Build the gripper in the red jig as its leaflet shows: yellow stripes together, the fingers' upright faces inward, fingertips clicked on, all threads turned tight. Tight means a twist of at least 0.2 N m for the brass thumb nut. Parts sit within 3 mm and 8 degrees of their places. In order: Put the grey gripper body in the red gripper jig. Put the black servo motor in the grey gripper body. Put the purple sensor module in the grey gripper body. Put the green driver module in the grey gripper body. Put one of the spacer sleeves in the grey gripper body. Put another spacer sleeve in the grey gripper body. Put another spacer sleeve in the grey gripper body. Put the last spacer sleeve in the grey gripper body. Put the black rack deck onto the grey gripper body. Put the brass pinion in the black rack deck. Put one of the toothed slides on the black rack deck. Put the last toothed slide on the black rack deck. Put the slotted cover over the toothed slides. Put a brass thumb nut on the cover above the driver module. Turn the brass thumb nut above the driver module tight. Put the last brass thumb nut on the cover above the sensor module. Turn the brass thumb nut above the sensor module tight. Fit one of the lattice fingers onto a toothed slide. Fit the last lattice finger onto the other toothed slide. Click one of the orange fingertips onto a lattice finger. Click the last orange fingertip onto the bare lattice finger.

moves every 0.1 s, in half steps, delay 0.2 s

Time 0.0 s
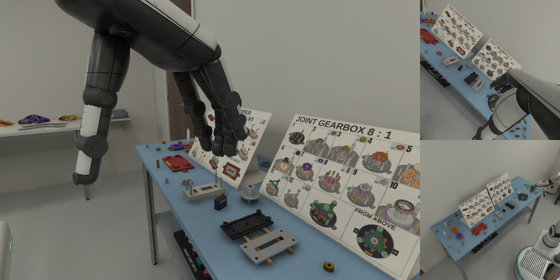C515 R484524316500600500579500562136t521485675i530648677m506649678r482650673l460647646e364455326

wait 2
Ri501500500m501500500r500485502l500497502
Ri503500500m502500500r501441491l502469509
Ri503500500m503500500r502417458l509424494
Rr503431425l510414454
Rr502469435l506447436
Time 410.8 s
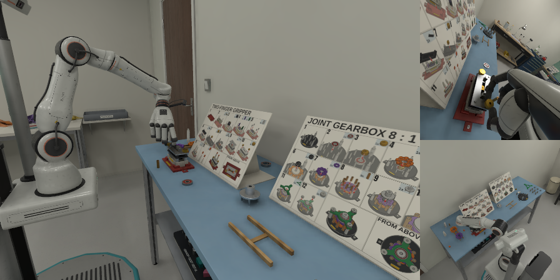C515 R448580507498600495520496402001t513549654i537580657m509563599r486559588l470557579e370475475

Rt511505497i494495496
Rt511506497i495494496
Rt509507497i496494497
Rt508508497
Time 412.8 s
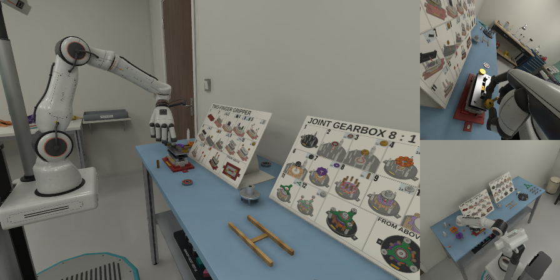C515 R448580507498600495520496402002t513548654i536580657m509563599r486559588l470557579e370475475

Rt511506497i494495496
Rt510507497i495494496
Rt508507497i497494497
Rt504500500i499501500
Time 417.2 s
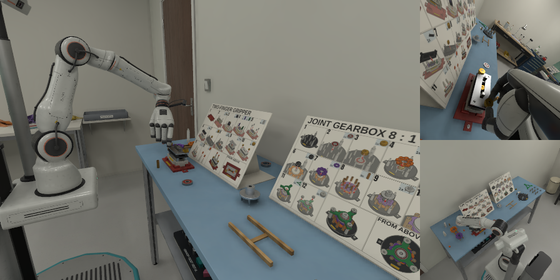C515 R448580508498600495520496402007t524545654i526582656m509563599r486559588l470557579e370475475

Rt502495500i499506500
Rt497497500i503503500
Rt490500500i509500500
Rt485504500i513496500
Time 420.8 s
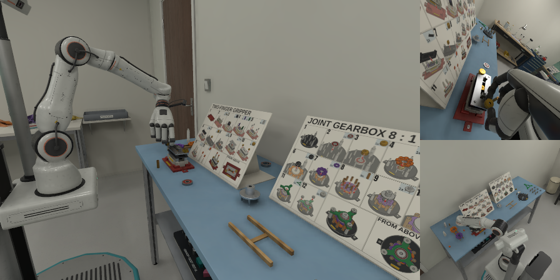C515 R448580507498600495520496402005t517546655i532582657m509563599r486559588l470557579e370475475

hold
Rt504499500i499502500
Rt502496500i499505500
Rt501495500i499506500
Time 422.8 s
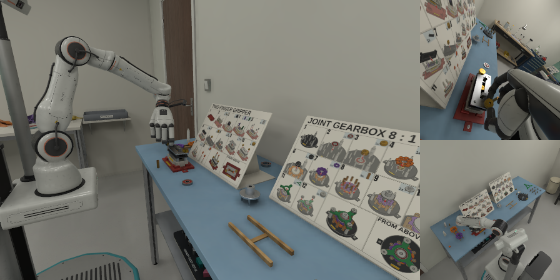C515 R448580507498600495520496402005t519546655i531582657m509563599r486559588l470557579e370475475

Rt505499500i498501500
Rt503496500i499504500
Rt502495500i499506500
Rt498497500i501504500
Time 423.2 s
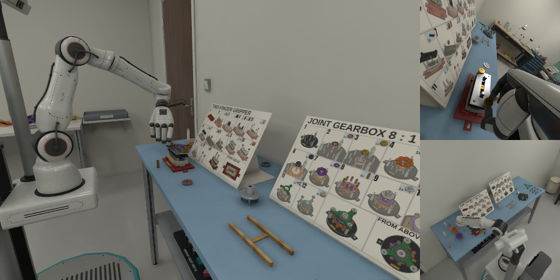C515 R448580508498600495520496402008t525544654i526583656m509563599r486559588l470557579e370475475

Rt492500500i508501500
Rt486503500i513497500
Rt486506500i514494500
Rt491506500i507494500
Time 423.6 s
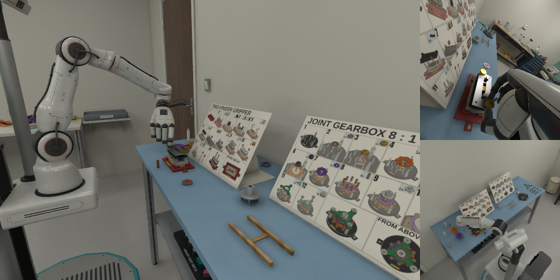C515 R449580508498600495520496402014t521540654i531588657m509563599r486559588l470557579e371476475

Rt499507499i500493498
Rt505509498i495491497
Rt506509498i494491497
Rt506505499
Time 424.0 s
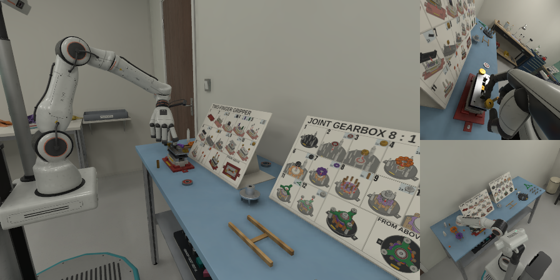C515 R449580507497600495520496402001t511549654i539580656m509563599r486559588l470557579e371476475

Rt507504498i496494497
Rt508504498i495495497
Rt509504498i494495497
Rt510504498i493496497
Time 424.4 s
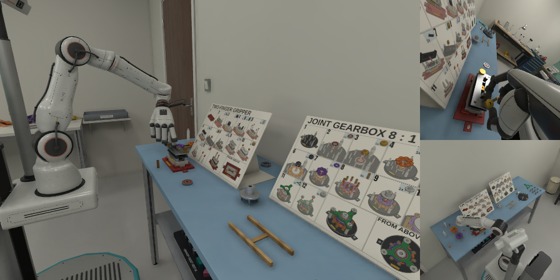C515 R449580507498600495520496402001t513549654i537580657m509563599r486559588l470557579e371476475

Rt511505497i494495496
Rt511506497i495494496
Rt510507497i497494497
hold
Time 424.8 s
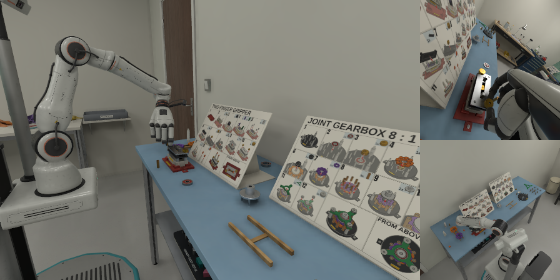C515 R448580508498600495520496402006t521545654i528583656m509563599r486559588l470557579e370475475

Rt504498500i499503501
Rt503495500i499506500
Rt501495500
R501500498t495498500i505502500
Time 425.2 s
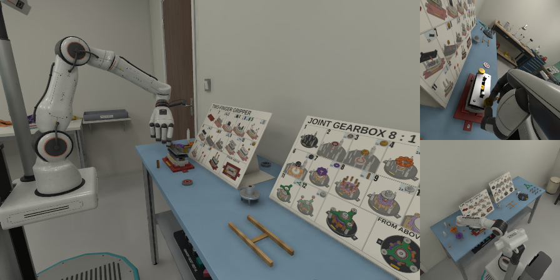C515 R448580508498600495520496402009t525543654i526584657m509563599r486559588l470557579e370475475

Rt488502500i511498500
Rt485505500i514495500
Rt489506500i510494500
Rt496507499i503494499
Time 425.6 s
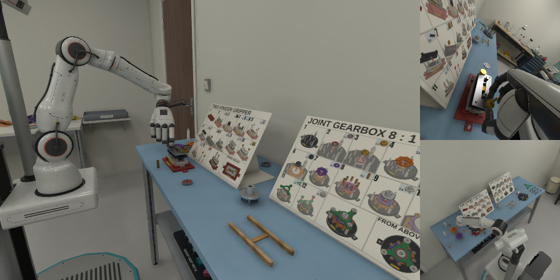C515 R449580508497600495520496402011t515542654i536586657m509563599r486559588l470557579e371476475

Rt502508499i497492498
Rt505509498i494491497
Rt506506499
Rt507505498
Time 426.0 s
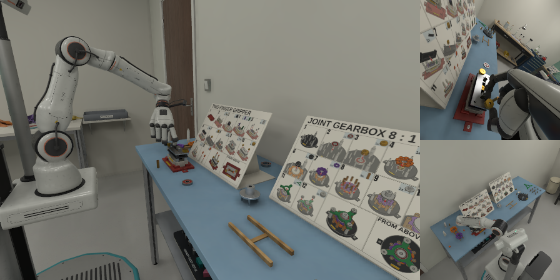C515 R448580507497600495520496402001t511549654i539580656m509563599r486559588l470557579e371476475

Rt508504498i496495497
Rt509504498i494495497
Rt510504498i493495497
Rt510504498i493495497
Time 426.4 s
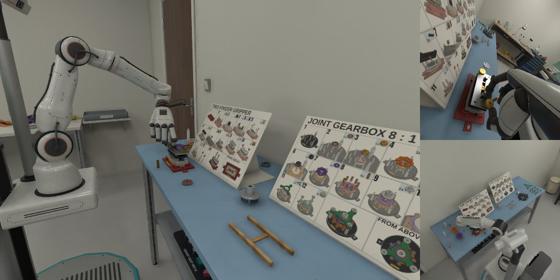C515 R448580507498600495520496402002t513548654i537581657m509563599r486559588l470557579e371475475

Rt511505497i495495496
Rt510506497i496494497
Rt508507497
Rt504499500i498502500
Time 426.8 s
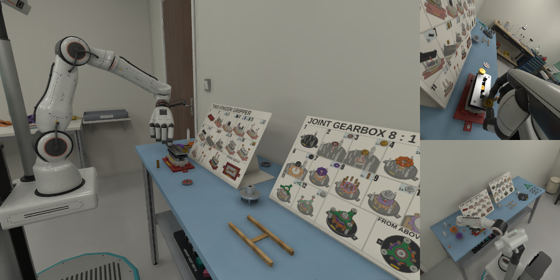C515 R448580507498600495520496402007t521545655i528583656m509563599r486559588l470557579e370475475

Rt503496500i499505500
Rt502495500i499506500
Rt498497500i503503500
Rt491500500i509500500
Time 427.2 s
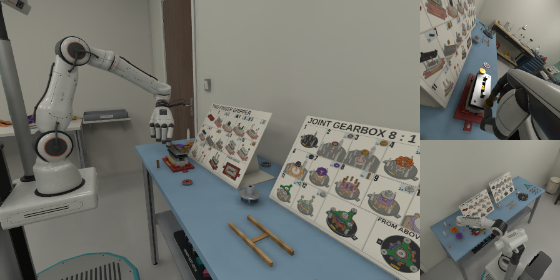C515 R448580508498600495520496402012t526542655i525587657m509563599r486559588l470557579e370475475

Rt485504500i513496500
Rt486506500i512494500
Rt493507499i506494499
Rt501508499i500492498
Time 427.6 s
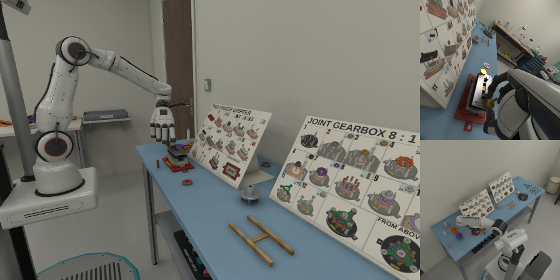C515 R449580508497600495520496402011t514542655i537586657m509563599r486559588l470557579e371476475

Rt505509498i495491497
Rt507507499i495492498
Rt506505499i495494498
Rt507504498i495495497
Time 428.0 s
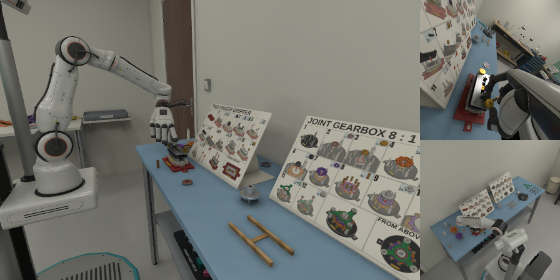C515 R449580507497600495520496402000t512550654i539580656m509563599r486559588l470557579e371476475

Rt508503498i494495497
Rt509503498i494495497
Rt510504498i494495497
Rt511505497i495495496
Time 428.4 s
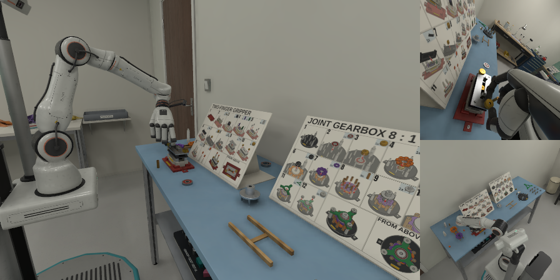C515 R448580507498600495520496402003t514548654i535581657m509563599r486559588l470557579e370475475

Rt510506497i495495497
Rt509507497
Rt505499500i497501500
Rt504497500i499504500
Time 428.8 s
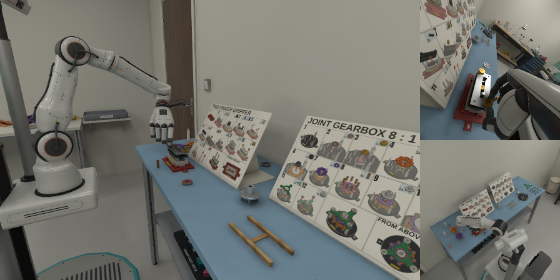C515 R448580508498600495520496402006t522545654i527582656m509563599r486559588l470557579e370475475

Rt503495500i499506500
Rt500497500i501504500
Rt493499500i506501500
Rt487502500i512498500
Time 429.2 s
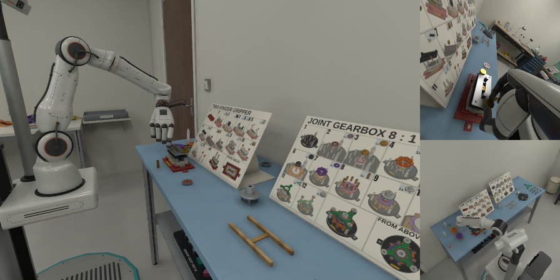C515 R449580508498600495520496402014t527540654i525588656m509563599r486559588l470557579e371476475

Rt485505500i513495500
Rt490507500i509494500
Rt498508499i502493499
Rt504509499i497491498
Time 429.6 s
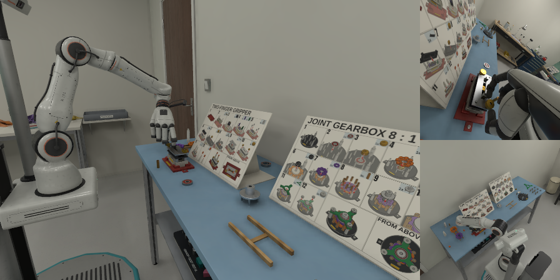C515 R449580507497600495520496402009t512543654i539585657m509563599r486559588l470557579e371476475

Rt506509498i494490497
Rt506505499i495493498
Rt507504498i495494497
Rt508504498i495495497
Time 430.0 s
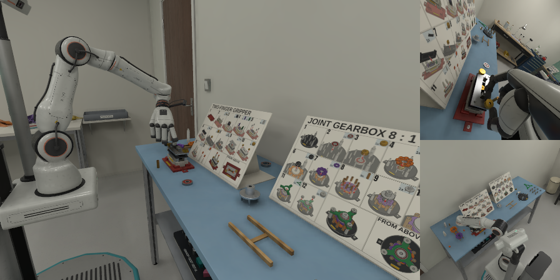C515 R448580507498600495520496402000t512550654i539579657m509563599r486559588l470557579e371476475

Rt509504498i494495497
Rt510504497i494495496
Rt511505497i494495496
Rt510506497i494495496
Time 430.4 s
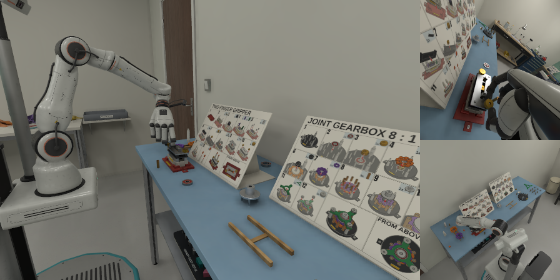C515 R448580507498600495520496402004t515547655i534581657m509563599r486559588l470557579e370475475

Rt510507497i496494497
R502500499
Rt504498500i499502501
Rt503495500i499506501
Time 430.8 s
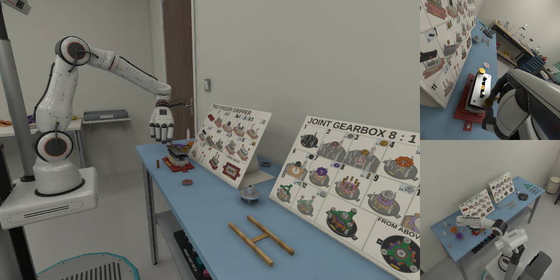C515 R448580508498600495520496402006t524545654i526582656m509563599r486559588l470557579e370475475

Rt502495500i499506500
Rt496497500i503503500
Rt489501500i510499500
Rt485505500i514496500
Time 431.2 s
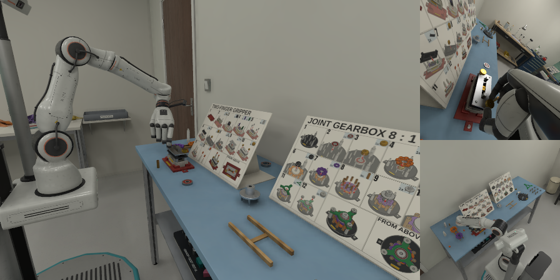C515 R449580508498600495520496402014t527540654i525588657m509563599r486559588l470557579e371476475

Rt487506500i512494500
Rt495507499i505493499
Rt502508499i498492498
Rt506509498i494491497
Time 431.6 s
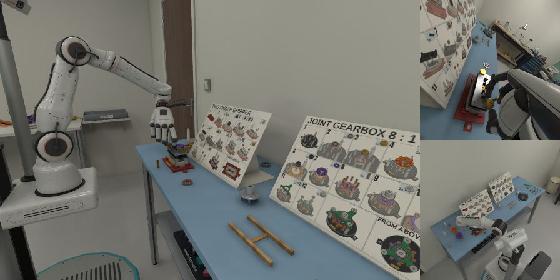C515 R449580507497600495520496402007t510545654i541584657m509563599r486559588l470557579e371476475

Rt506506499
Rt506505499i495494497
Rt507504499
Rt508503498i494495497
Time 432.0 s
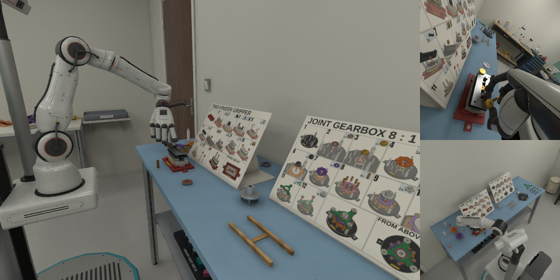C515 R448580507497600495520496402000t512550654i538580657m509563599r486559588l470557579e371476475

Rt510503498i494495497
Rt511504497i494495496
Rt511505497i495495496
Rt510506497i495494497
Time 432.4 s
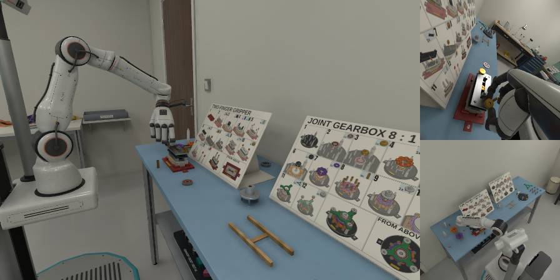C515 R448580507498600495520496402005t518546655i532582657m509563599r486559588l470557579e370475475

hold
Rt504499500i497501500
Rt503496500i499504500
Rt502495500i499506500
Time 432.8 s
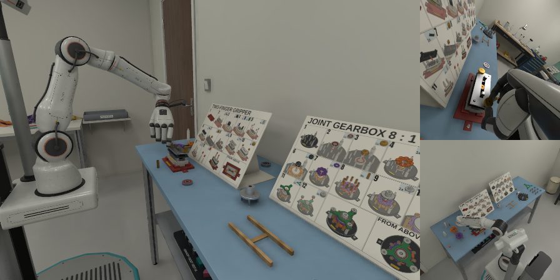C515 R448580508498600495520496402006t524545654i526582656m509563599r486559588l470557579e370475475

Rt499497500i502504500
Rt492500500i508501500
Rt486503500i512497500
Rt486506500i513494500
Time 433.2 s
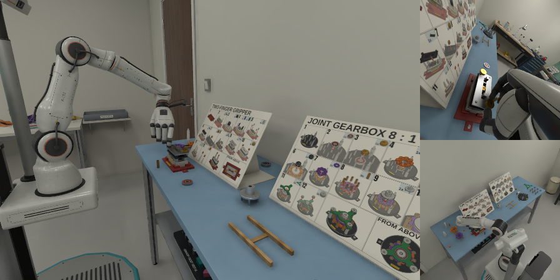C515 R449580508498600495520496402014t525540654i526588656m509563599r486559588l470557579e371476475

Rt492506500i508494500
Rt499507499i501493499
Rt504509499i495491498
Rt506509498i494491497
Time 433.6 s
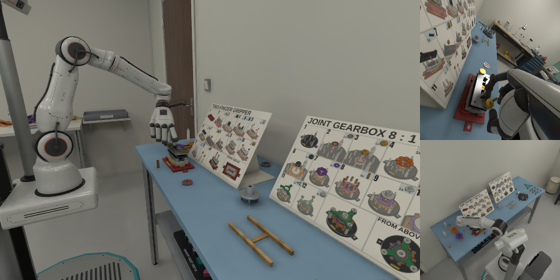C515 R449580507498600495520496402006t510546654i541583657m509563599r486559588l470557579e371476475

Rt506505499
Rt507504498i496494497
Rt508504498i495495497
Rt509504498i493495497
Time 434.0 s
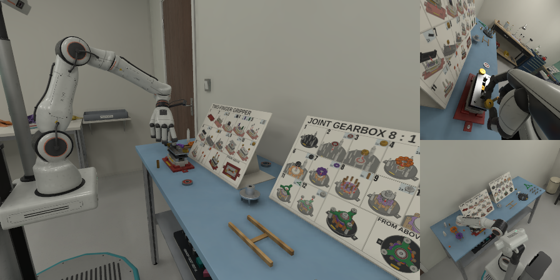C515 R448580507498600495520496402001t512549654i538580657m509563599r486559588l470557579e371476475

Rt510504497i493495496
Rt511504497i494495496
Rt511506497i495494496
Rt509507497
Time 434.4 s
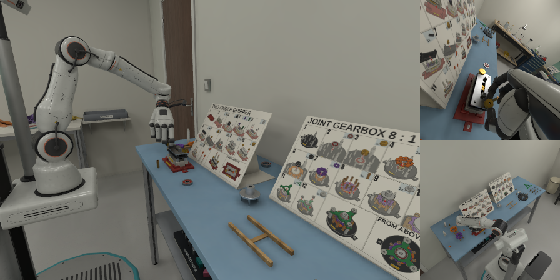C515 R448580507498600495520496402005t517546654i531582657m509563599r486559588l470557579e370475475

Rt507507498i498494498
Rt504498500i499503500
Rt503495500i499506500
Rt501495500i500506500
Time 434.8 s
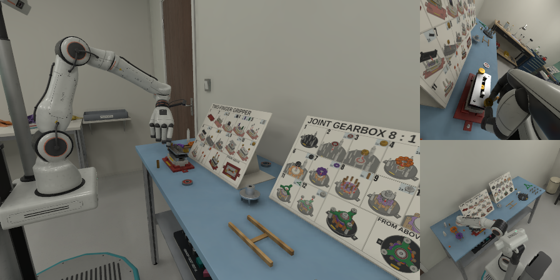C515 R448580508498600495520496402007t525544654i526582656m509563599r486559588l470557579e370475475

R501500498t495498500i505503500
Rt488502500i511498500
Rt485505500i514495500
Rt489507500i510494500
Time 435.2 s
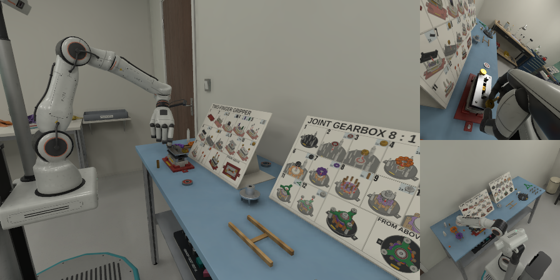C515 R449581508498600495520496402014t521540654i531588657m509563599r486559588l470557579e371476475

Rt496507499i503493499
Rt503508499i497492498
Rt506509498i495490497
Rt506506499i495493498
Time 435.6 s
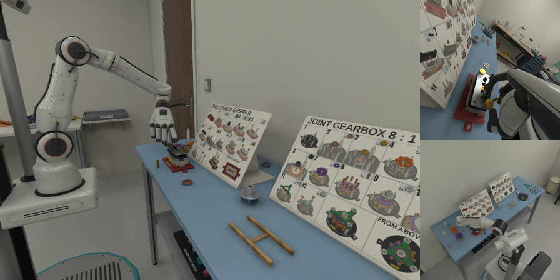C515 R448581507498600495520496402002t511548654i540580656m509563599r486559588l470557579e371476475

Rt506505499
Rt507504498i494495497
Rt509504498
Rt510504497i494495496
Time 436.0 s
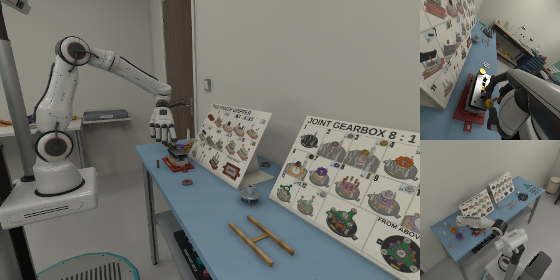C515 R448580507498600495520496402001t512549655i537580657m509563599r486559588l470557579e371475475

Rt511504497i494495496
Rt511505497i494495496
Rt510506497i495494497
Rt508507498
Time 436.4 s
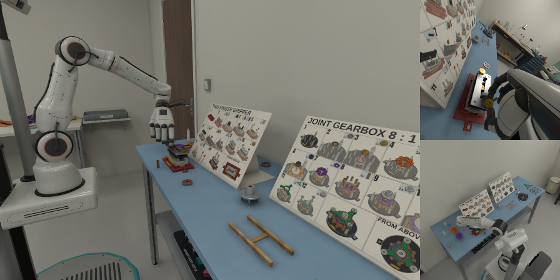C515 R448580507498600495520496402006t519545654i530582656m509563599r486559588l470557579e370475475

Rt504499500i498502501
Rt503496500i499505500
Rt502495500i499506500
Rt498497500i503504500
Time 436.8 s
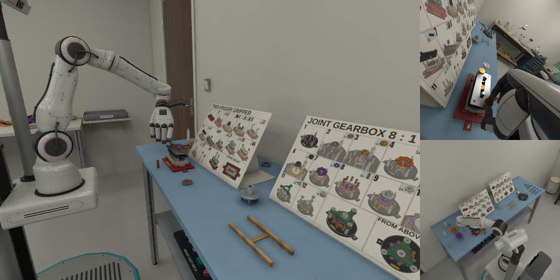C515 R448580508498600495520496402009t525543654i525584657m509563599r486559588l470557579e370475475

Rt491500500i509500500
Rt485504500i513496500
Rt486506500i512494500
Rt493507500i506494500
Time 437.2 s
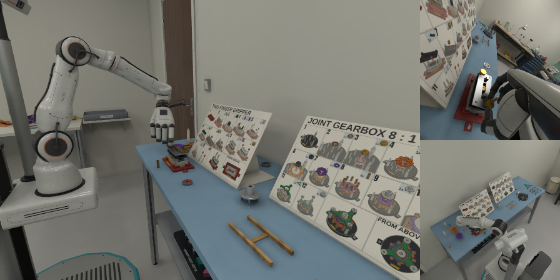C515 R449581508498600495520496402014t520540654i532588657m509563599r486559588l470557579e371476475

Rt501508499i500492498
Rt505509498i495491497
Rt507507498i495492497
Rt506505499i495494498
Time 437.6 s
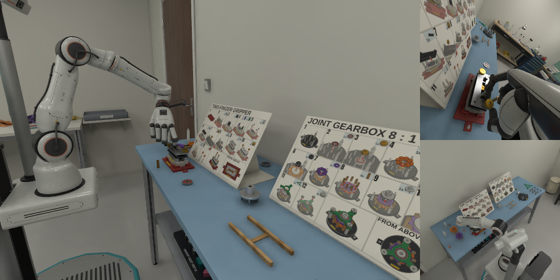C515 R448581507498600495520496402002t511549654i540580656m509563599r486559588l470557579e371476475

Rt507504498
Rt508504498i495495497
Rt509504498i494495497
Rt510504497i493495496
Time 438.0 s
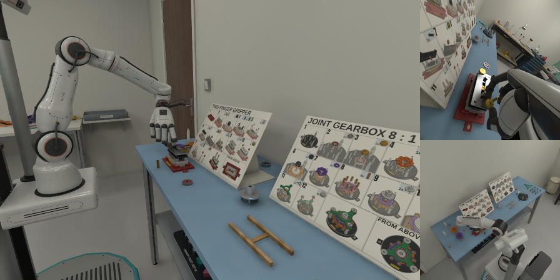C515 R448580507498600495520496402001t513549654i537580657m509563599r486559588l470557579e371476475

Rt511505497i494495496
Rt511506497i495494497
Ri497494497
Rt505499500i497501500
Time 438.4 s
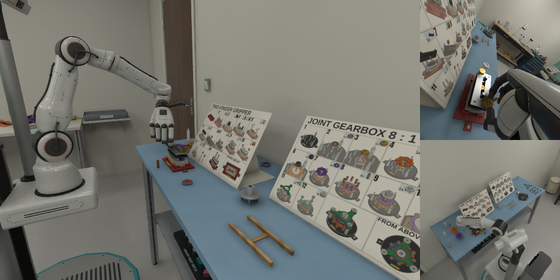C515 R448580507498600495520496402006t520545654i529582656m509563599r486559588l470557579e370475475

Rt503497500i498504500
Rt503495500i499506500
Rt500497500i501504500
Rt493499500i506501500
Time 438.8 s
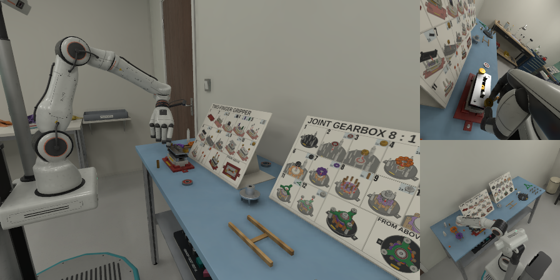C515 R448580508498600495520496402011t525542655i525586657m509563599r486559588l470557579e370475475

Rt487502500i512498500
Rt485505500i513495500
Rt490507500i509494500
Rt498508499i502493499
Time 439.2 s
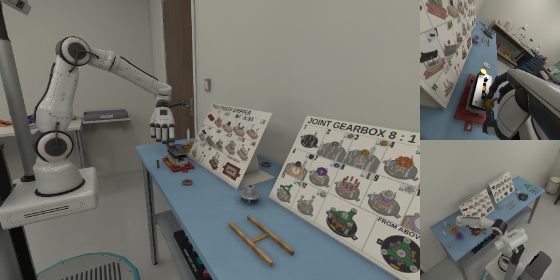C515 R449581508498600495520496402012t516541654i535587657m509563599r486559588l470557579e371476475

Rt504509499i496491498
Rt506509498i494490497
Rt507505499i496493498
Ri496494497
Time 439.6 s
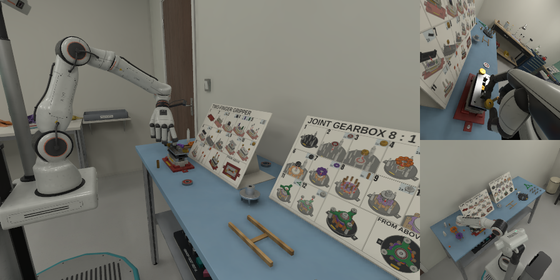C515 R448581507498600495520496402001t511549654i539580656m509563599r486559588l470557579e371476475

Rt508504498i495495497
Rt509504497i494495496
Rt510504497i493495496
Rt511504497i494495496
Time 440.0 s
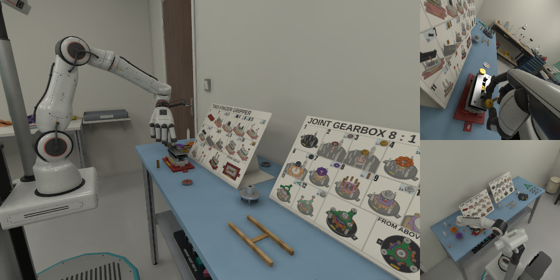C515 R448580507498600495520496402002t513548655i536581657m509563599r486559588l470557579e370475475

Rt511505498i495495497
Rt509507497i496494497
R502500499t508507497
Rt504499500i498502500
